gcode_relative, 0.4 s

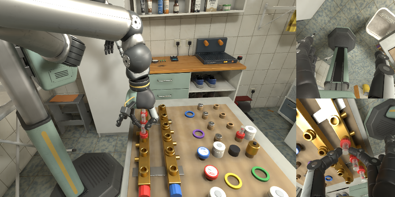R 129 -580 134, 0 0 -100, -38 92 0, 10, tips 0 -15 144, 23 85 142, 0 13 146, -23 83 143. L 408 -47 239, 0 0 -100, 0 -100 0, 126, tips 0 76 145, 23 -74 147, 0 -74 147, -23 -74 147. Base. Camera -132 -881 482, 60 61 -52, 70 -71 -4

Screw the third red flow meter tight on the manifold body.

T1 G91 G1 X0.0 Y0.0 Z-0.3 A0.1 B0.1 C-47.1 S0.0
T1 M100 (index) 0.0 -5.3 2.3
T1 M100 (ring) 0.0 -3.3 1.0
T2 G91 G1 X0.1 Y-0.1 Z0.0
